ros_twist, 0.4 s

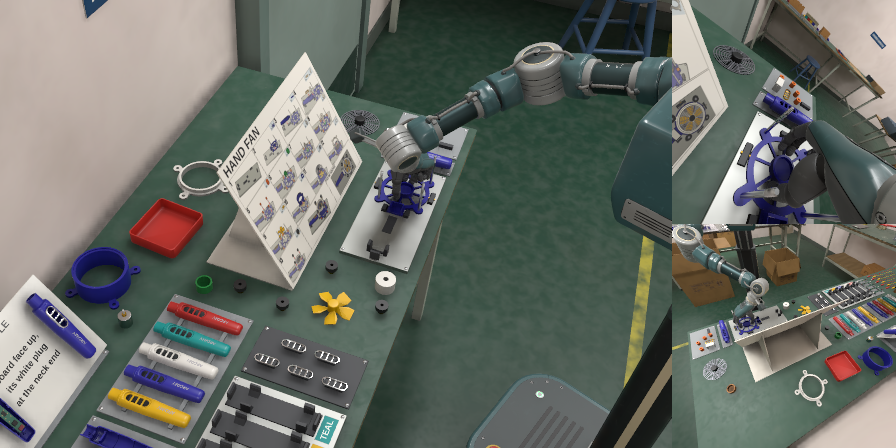R 561 -2 775, 1 0 -100, 19 -98 0, 47, tips 15 16 125, 24 78 126, 6 78 125, -10 40 66, -21 39 59. Base. Camera -100 1110 1963, 42 -55 -72, -76 -64 5

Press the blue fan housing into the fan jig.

twist: {linear: {x: 0.000, y: 0.000, z: 0.000}, angular: {x: 0.00, y: 0.00, z: 0.00}}
gripper: {position: 0.035}
thumb: {thumb_x: 0.000, thumb_y: 0.012, thumb_z: 0.002}
index: {index_x: 0.000, index_y: -0.020, index_z: 0.002}
middle: {middle_x: -0.001, middle_y: -0.016, middle_z: 0.001}
ring: {ring_x: 0.000, ring_y: 0.000, ring_z: 0.000}
little: {little_x: 0.000, little_y: 0.000, little_z: 0.000}
cmd_vel: {linear: {x: 0.000, y: 0.000}, angular: {z: 0.000}}
